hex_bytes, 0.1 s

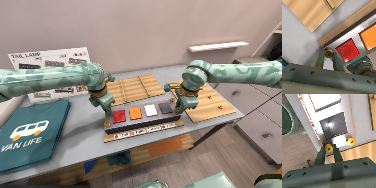R 192 392 276, 0 100 0, -10 0 100, 24. L -169 390 271, -1 100 0, 80 0 -60, 24. Base. Head -14 46. Camera 1269, 0 72 70, 100 0 0

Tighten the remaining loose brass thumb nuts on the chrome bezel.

7F4802801802801AB0DEF8018018008127F2AB5E00800800800800800
